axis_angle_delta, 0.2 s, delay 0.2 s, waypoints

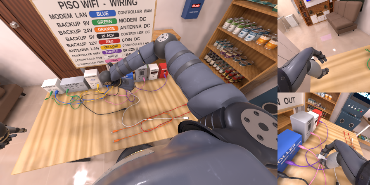R 529 -150 97, 27 -8 -96, -28 -96 0, 10, tips 15 35 124, 23 59 126, 6 61 125, -10 43 56, -22 41 51. L 444 420 175, 35 -4 -93, -11 -99 0, 22, tips 14 -28 124, 23 -65 125, 7 -66 125, -10 -40 66, -22 -39 59. Base. Head -26 54. Camera 115 -31 622, 52 -26 -81, -44 -90 0

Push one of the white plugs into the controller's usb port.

right position: 2.9 0.1 -0.9; rotation: -0.01 -0.23 0.97 2.3; gripper: 0.0; thumb: 0.4 2.7 -1.2; index: -0.3 -1.6 -0.6; middle: -0.1 -1.2 -0.6; ring: 0.0 0.1 0.0; little: 0.1 -0.1 0.1
left position: 0.1 -0.1 0.0; rotation: -0.54 0.83 -0.12 0.2; gripper: 2.2; thumb: 0.0 0.0 0.0; index: 0.0 0.0 0.0; middle: 0.0 0.0 0.0; ring: 0.0 0.0 0.0; little: 0.0 0.0 -0.1
base: 0.0 0.0 0.0
